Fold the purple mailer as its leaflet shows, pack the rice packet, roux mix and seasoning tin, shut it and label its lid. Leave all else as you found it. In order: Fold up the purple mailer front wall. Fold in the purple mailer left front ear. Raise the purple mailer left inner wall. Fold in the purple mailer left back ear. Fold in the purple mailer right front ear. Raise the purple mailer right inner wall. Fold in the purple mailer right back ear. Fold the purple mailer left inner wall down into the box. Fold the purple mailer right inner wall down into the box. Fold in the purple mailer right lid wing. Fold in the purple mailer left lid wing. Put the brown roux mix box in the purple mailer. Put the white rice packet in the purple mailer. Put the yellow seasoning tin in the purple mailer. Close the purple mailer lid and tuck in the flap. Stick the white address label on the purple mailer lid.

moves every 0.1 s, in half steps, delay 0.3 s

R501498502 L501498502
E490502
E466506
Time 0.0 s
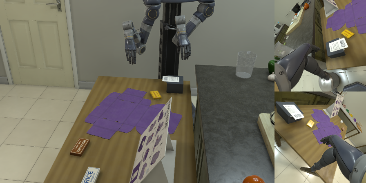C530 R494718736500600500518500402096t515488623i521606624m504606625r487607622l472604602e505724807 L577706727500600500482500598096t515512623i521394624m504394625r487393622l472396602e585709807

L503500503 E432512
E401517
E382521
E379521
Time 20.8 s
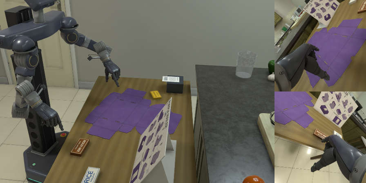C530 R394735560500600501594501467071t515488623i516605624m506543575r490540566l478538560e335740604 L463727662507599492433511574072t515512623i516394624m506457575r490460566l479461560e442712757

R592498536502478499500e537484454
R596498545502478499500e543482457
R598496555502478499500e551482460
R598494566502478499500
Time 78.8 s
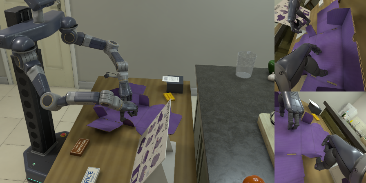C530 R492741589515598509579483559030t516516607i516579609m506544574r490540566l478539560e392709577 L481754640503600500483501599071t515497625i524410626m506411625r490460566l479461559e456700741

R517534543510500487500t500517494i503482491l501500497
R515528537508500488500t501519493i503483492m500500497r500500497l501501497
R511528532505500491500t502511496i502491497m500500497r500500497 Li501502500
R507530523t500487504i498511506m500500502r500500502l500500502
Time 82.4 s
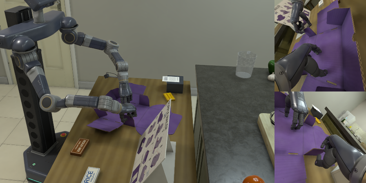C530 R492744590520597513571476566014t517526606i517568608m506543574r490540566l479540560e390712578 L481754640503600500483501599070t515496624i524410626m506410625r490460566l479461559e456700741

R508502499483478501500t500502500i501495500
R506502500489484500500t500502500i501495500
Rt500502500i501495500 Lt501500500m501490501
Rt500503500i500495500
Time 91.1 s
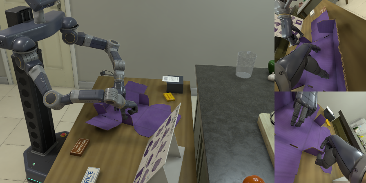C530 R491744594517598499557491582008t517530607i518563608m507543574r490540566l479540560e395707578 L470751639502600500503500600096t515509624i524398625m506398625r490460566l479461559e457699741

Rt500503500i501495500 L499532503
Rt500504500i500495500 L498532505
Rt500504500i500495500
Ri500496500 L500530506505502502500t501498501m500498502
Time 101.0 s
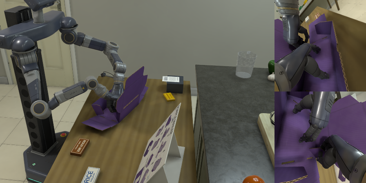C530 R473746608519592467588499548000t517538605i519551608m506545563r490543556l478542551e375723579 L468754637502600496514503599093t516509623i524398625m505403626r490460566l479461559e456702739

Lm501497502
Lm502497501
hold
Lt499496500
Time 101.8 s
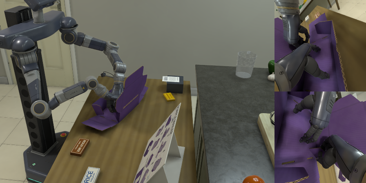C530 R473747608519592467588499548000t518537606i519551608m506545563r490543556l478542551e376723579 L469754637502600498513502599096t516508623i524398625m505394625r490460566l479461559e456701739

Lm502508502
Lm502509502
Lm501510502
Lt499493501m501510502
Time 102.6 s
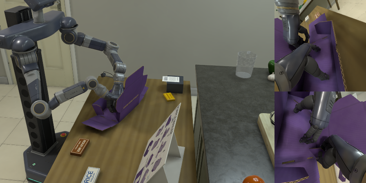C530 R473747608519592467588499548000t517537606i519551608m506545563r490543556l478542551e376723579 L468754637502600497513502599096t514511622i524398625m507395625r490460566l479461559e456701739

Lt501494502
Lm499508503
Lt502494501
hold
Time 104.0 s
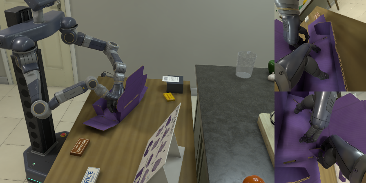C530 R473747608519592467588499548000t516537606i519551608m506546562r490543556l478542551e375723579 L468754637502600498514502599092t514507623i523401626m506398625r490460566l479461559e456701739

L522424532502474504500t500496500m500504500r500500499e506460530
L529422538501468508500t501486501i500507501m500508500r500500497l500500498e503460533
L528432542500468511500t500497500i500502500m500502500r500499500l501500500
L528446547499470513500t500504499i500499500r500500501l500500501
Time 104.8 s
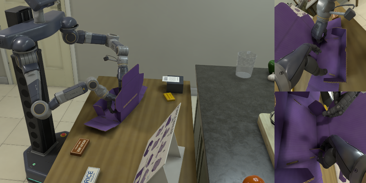C530 R473748608519592467588499548000t516537606i519551608m506546562r490543556l478542551e375723579 L477730651492600498481500598071t515495625i523409626m506409625r490460566l479461560e457690750

L525502576490476523500
L524502574490474523500
L523502573490476523500
L521502573488476522500
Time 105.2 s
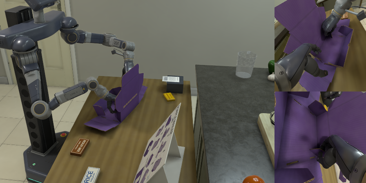C530 R473748608519592467588499548000t516537606i519551608m506546562r490543556l478542551e375723579 L483729667475596490462500593075t515499624i523408625m506408625r490460566l478461560e450692762

L520502574487476521500e459520532
Rt505521487i505480483 L520502574487476521500e460516529
L518502570485476521500e460518525
L517504569484476519500e461522520
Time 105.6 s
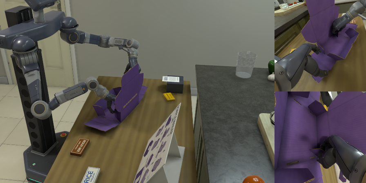C530 R473748608519592467588499548000t517537606i519551608m506546562r490543556l478542551e375723579 L488729683462589475445500583075t515499624i523408625m506408625r490460566l478461560e440698771

L516512565483476518500e460526514
R497510499 L513524557482476518500e463530509
L507542543482480518500
L505556528485486515500
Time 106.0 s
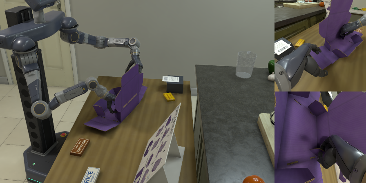C530 R473748608519592467588499548000t516537606i519551608m506546562r490543556l478542551e375723579 L492730698456578457430500572075t515499624i523408625m506408625r490460566l478461560e431702776

L504560516486490512500
L501554508489492509500
L498530501
L497508499500498500500
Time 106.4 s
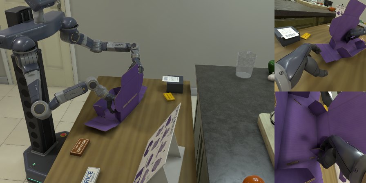C530 R473748608519592467588499548000t516537606i519551608m506546562r490543556l478542551e375724579 L494739707454566441421500561075t515499624i523408625m506408625r490460566l478461560e424710776

hold
hold
hold
hold
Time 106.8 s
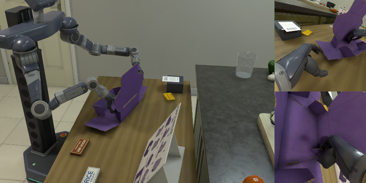C530 R473748608519592467588499548000t517537606i519551608m506546562r490543556l478542551e375724579 L494745707454562437419500559075t515499624i523408625m506408625r490460566l478461560e422715774

L499498498
L499496498
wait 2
L496502500
L487518495500496500500e486508502
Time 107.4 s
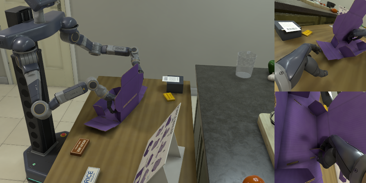C530 R473748608519592467588499548000t517537606i519551608m506546562r490543556l478542551e375724579 L494744707454562437419500559075t515499624i523408625m506408625r490460566l478461560e422715774

L476532488500494500500e471518499
L474530478498496501500e474524494
L478518472496498502500e481520491
L481496469497500503500e491510495
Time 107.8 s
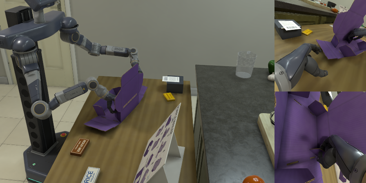C530 R473748608519592467588499548000t517537606i519551608m506546562r490543556l478542551e375724579 L492747706455562436418500557075t515499624i523408625m506408625r490460566l478461560e421716774

L481474469496506502500e502498499
L482456471498514496500e514488503
L485446474498520490500e526482505
L487450479498526484500i501500501
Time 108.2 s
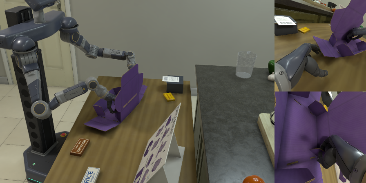C530 R473748608519592467588499548000t517537606i519551608m506546562r490543556l478542551e375723579 L487749700454560434418500557075t515499624i523408625m506408625r490460566l478461560e416720773

L488460481496528480500
L488464481494528479500
L486466477492526480500i500501500
L482468471487522479500
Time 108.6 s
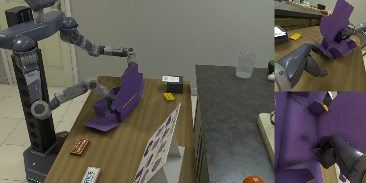C530 R473748608519592467588499548000t517537606i519551608m506546562r490543556l478542551e375724579 L484739696450563441429508570076t515499624i524407625m506408625r490460566l478461560e420716774

L477472466482520477500
L470474454479518476500e497518482
R497512499 L464478443478512479500i501498499e488526481
R497520499t506521486 L459486437477506481500e475538476
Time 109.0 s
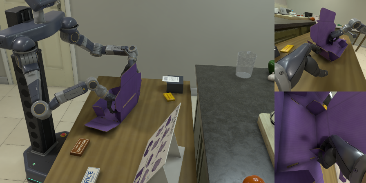C530 R473748608519592467588499548000t517537606i519551608m506546562r490543556l478542551e375724579 L481732691450567445445524580075t515499624i523410626m506408625r490460566l478461560e425716771

R496530500 L458494435477500481500e466546471
R496532500 L464502439483496485500i501498500
Rt504522485i505481484 L473510450487494490500t500502500i501496500m500497500
R497528499 L483512468491494495500i501495500
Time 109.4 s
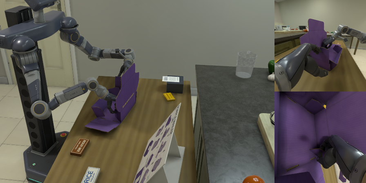C530 R473748608520592466588498548000t517537606i519551607m507546562r490543556l478542551e375724579 L473728678456565438457546578075t515499624i524409625m506408625r490460566l478461560e422722767

L488510486496496500500t500503500i500494500m500497500
L491508493496498502500t500504500i500493500m500497500
L491510493497498503500i500494500m500497500
L491512493497498503500t500504500i500493499m500496500
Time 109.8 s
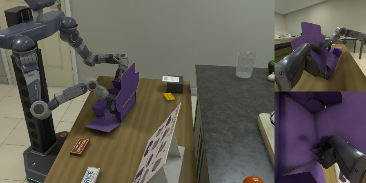C530 R473749608521592466588498548000t517537606i519551607m506546561r490543556l478542551e374724580 L468729669463562431457555572079t515500624i524406625m506406625r490460566l478461560e414730761

L491512493496496502500t500501500i500497499m500498500
L488516487494492500500i500502500
L486518482491486499500t500498500i500505500m500502500
L486518477490484497500t500494501i500504501m500505500r500500499l501500499e442528465
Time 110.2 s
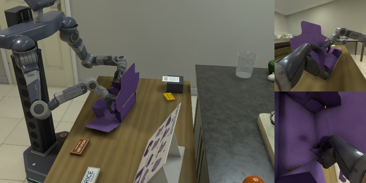C530 R473749608521592466588498548000t517537606i519551607m506546561r490543556l478542551e374724580 L467731668464559428454557569090t515505624i524398625m506401625r490460566l478461560e410733759

L489516479490484497500t501487502i499506502m500509501r500500497l501500497e445524462
L492510486496490500500t500501500i500501501m500503501r499500500l501500500
Lm500503501r500500501l500500501
Lt500507498
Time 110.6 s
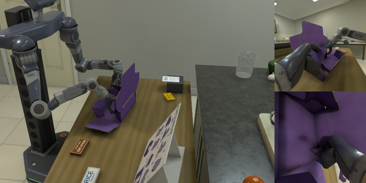C530 R473749608521592466588498548000t517537606i519551607m506546561r490543556l478542551e374724580 L464734665473553420448562559085t515501625i524402625m506400625r490460566l479461560e400738753

Li500499499
L501502497t500501499m499501500
Lt500502500i500497499m499499500
L497502497501504502500t500502501i500497500
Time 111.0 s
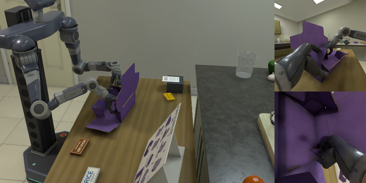C530 R473749608521592466588498548000t517537606i519551607m506546561r490543556l478542551e374724580 L463735663476552418447563556086t515503624i524403626m507402625r490460566l479461560e395740749

L492500497503508503500t500503500i500497500m499497500
L490498496503508503500t500503500i500497500m499496501
L489498494503506501500t500499500i500501500m500500501
L487502490498500501500
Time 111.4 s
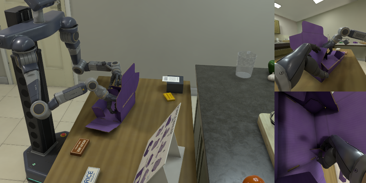C530 R473749608521592466588498548000t517537606i519551607m506546561r490543556l478542551e374724580 L463735664474552419447563557091t515506624i524400625m506401625r490460566l479461560e395740750

L488506486496494500500t500495500i500505500m501505500
L487506484495492498500t500496500e465510478
L489504485495492498500t500495500i500505500m501505500e471506486
L497502486498494496500t500499500m500506500
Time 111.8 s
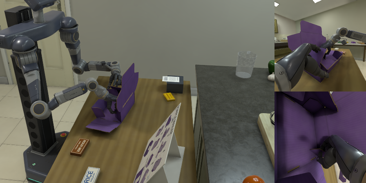C530 R474749608521592466588498548000t517537606i519551607m506546561r490543556l478542551e374724580 L461735663473552419447563557091t515506624i524401625m506399625r490460566l479461560e395740750

L500500489502500495500t500494501m500503500
L501500491501502493500t500490502i500503501m500503501r500499498l500500498
L501500493501502493500t500487501i500505501m500505501r500500497
L503500492503502492500t500488501l501500497
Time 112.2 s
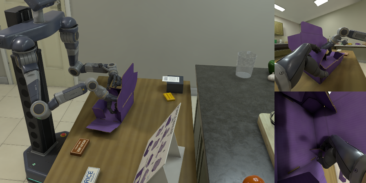C530 R474749608521592466588498548000t517537606i519551607m506546561r490543556l478542551e374724580 L460735660479550416446566552083t515503624i524406625m506403625r490460566l479461560e389742746

L503500492503502492500t500491500i500504500m500505500r500500497
L505500491506504489500t500491500i499504500m500506500r500500497l501500498
L507502491510506487500t500491499i499505500m500506500l500500498
L507502491510508487500t500490499i500506500m500507500r500499498l500500498
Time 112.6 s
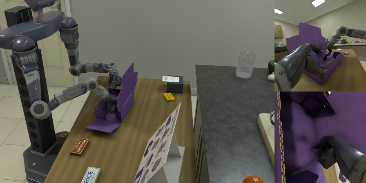C530 R474749608521592466588498548000t517537606i519551607m506546561r490543556l478542551e374724580 L460735660481552417450568554068t515492625i524411626m506407625r490460563l479461557e390742745

L507502491511510489500t500488498i500507499m500508499r500499498l500499498
L504504490517508493500t499485498i500508499m500510499l500499498
L503508490523504499500t499483497i500509499m500512499r499499498
L503508492529504501500t499483497i500510499m500513499r499499498l500499498
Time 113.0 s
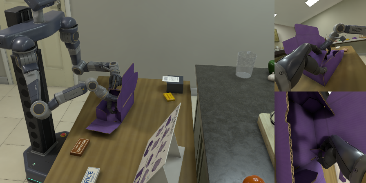C530 R474749608521592466588498548000t517537606i519551607m506546561r490543556l478542551e374724580 L462735659483559421459568560058t517487625i523417626m506412625r491459560l479461555e395741748

L503508490529504501500t499489498i500506499m500510499
L503510490528504499500t498497500i500501500m500505500r500500501l500500501
L503510490530504499500t497507501i500494501m500500501
L502510488532504500500t497512501i501492501m500498501r500501507l501502506e568458524
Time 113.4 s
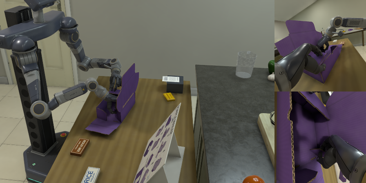C530 R474749608520592467588498548000t517537606i519551607m506546561r490543556l478542551e375724579 L462737658480572434463557573034t518474623i523428625m506421624r490458558l478459553e405736755

L503510490530504499500t497513501l500501503
L502508495517502499500t497510500m500497501
Lt498507500r500500502l500500502
Lt498504500i500499500r500500502
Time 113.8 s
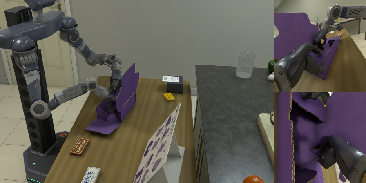C530 R474749608520592467588498548000t517537606i519551607m506546561r490543556l478542551e375724579 L462739656479585452465539585044t516481624i524423625m506422625r490459562l479461556e418729760

hold
Lt499500500m500500501l501500501
Lt500494500i499503500m500502500
L502502499504502498500t500495500i499502500m500501500r500500499
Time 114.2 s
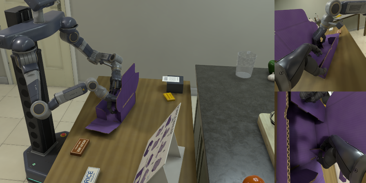C530 R474749608520592467588498548000t517537606i519551607m506546561r490543556l478542551e375724579 L462740656479587456466535587055t515490624i524421625m506420625r490459566l478461559e422726761

L501502502506506498500t500496500i499500500
L502502504507506495500t500502500i500494500m500497500
L502502504508506494500t500503500i501493500m500497500r500501500
L502502504508506494500t499507500i501492500m499494500
L502502504507506495500t499506500
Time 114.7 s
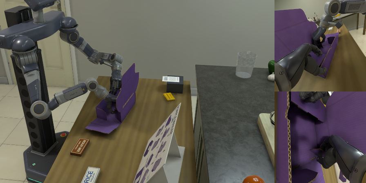C530 R474749608520592467588498548000t517537606i519551607m506546561r490543556l478542551e375724579 L462740656479588458468534588052t515488625i523422625m507419625r490459566l479461559e424725761

L502502504506506493500t499508499i500495500m499493500
L500502504506504493500t500505500
L500500504506504493500t500504500i500495500m499493500
L500500504506504493500
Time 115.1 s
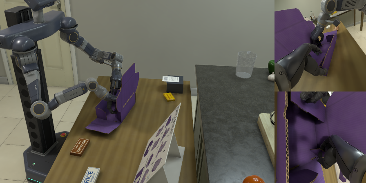C530 R474749608520592467588498548000t517537606i519551607m506546561r490543556l478542551e375724579 L463740658482591464473531591065t515493625i524414625m506413625r490460566l479461559e426723762

L503502501504508494500t500498500i499500500m500499500
L507502497501516491500i500502500m500503500
L511502495500520489500t500495500i500504500m500505500
L511502495497524488500m500505501
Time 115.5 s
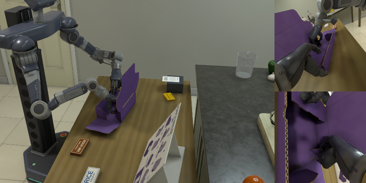C530 R474749608520592467588498548000t517537606i519551607m506546561r490543556l478542551e375724579 L463740659486594468478528593077t515499624i524409626m506405625r490460566l479461559e428721763

L512502497497526488500t500496500i500504500m500505501
L514502497497526488500m500505500e526484489
L512502497495520489500t500496500i500505500m500505500
L508500499494510490500i500503500m500505500
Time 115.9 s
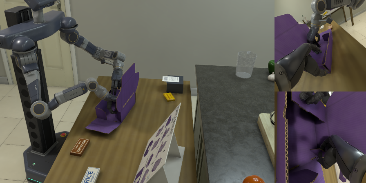C530 R474749608520592467588498548000t517537606i519551607m506546561r490543556l478542551e375724579 L465740659488595469494530595069t515495624i524412626m506409625r490460566l479461559e431720761

L505500502494504492500t500496500i500505500m500505500
L506500504493502492500t500496500m500505500
L506502504492502490500t500496500i500505500m500505500
L508502503492504490500t500496500i500504500m500505500
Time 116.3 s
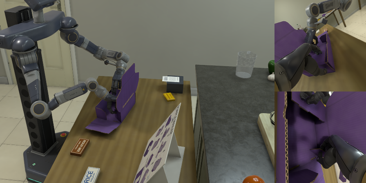C530 R474749608520592467588498548000t517537606i519551607m506546561r490543556l478542551e374724579 L467740658492594467511533594061t515491624i524416626m507413625r490460566l479461559e434718759

L508502503490504491500t500496500i500501500m500502500
L506502504488504492500t500496500i500499500m500499500
L506500504489506494500t500496500
L508500503487508495500t500496500
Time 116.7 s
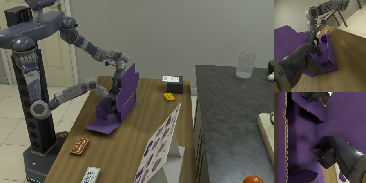C530 R474749608520592467588498548000t517537606i519551607m506546561r490543556l478542551e374724579 L469740659498592462516538591053t515487624i524420626m507417626r490460566l479461559e431721759

L506504500497508493500t500496500
L502510495514506488500t500496500i499500500
L500512494527504487500
L500510496527500487500t500497500e538464508
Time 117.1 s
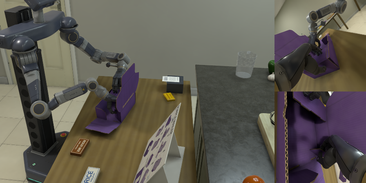C530 R474749608520592467588498548000t517537606i519551607m506546561r490543556l478542551e374724579 L470740659501588453522546586050t515482624i524418626m507417625r490460566l479461559e428724759

R494526502 L499510498525498488500t500497500
R494520502e499498498 L499512498527498487500t500497500
R496514502 L499512498527498487500t500494500i501500500m500501500
R496508502 L498510501524500486500t500495499i500504500m500504499r500499499
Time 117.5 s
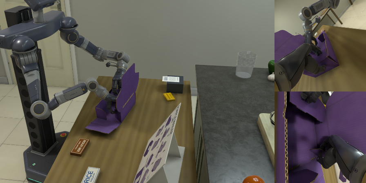C530 R474749608520592467588498548000t517537606i519551607m506546561r490543556l478542551e375724579 L471741659508594466528530591047t515478624i523417625m507416625r490460566l479461559e434719759

R496504502 L498508501524500486500r500499498l500500499
L496508502527500487500t500496499i500506500m500505500l500500498
L496508502527500487500t500497499r500500498
L496508500525500488500i500504500m500503500
